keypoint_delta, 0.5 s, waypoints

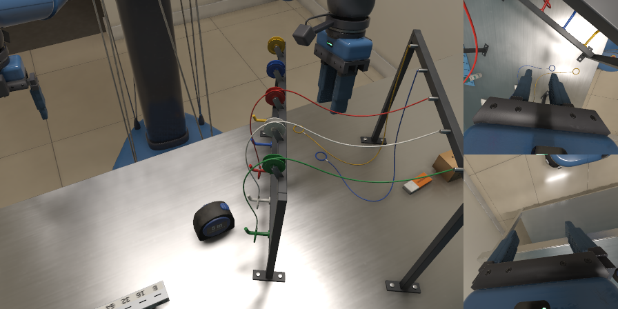R -440 565 584, -2 100 -9, 93 5 35, 94. L 182 484 541, -3 96 -27, -33 24 91, 36. Base. Camera 659, 0 76 65, 100 0 0

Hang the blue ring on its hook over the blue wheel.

R500500500 L527620486473491559461519552 B500500500
